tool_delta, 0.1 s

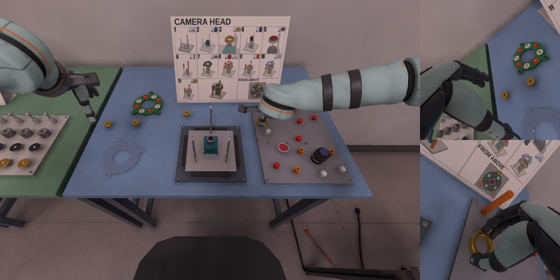R 176 445 394, 0 100 1, 34 -1 94, 32, tips 13 16 104, 20 59 105, 5 60 105. L -285 304 316, 0 100 0, 35 0 -94, 81, tips 13 10 103, 18 -89 104, 3 -90 105. Base. Head 0 48. Camera 509, 0 82 58, 100 0 0

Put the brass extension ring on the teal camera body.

R538463488500500501485t501511498i500497500m500495498 B500500500 E500500
